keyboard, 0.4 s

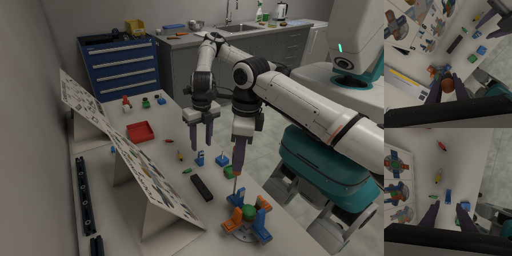R 25 525 637, -1 100 0, 88 1 47, 52. L 120 423 434, 0 100 0, 25 0 97, 30. Base. Camera 636, -1 57 82, 100 2 0

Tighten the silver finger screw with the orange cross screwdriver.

L> a1 r11 q19 x30
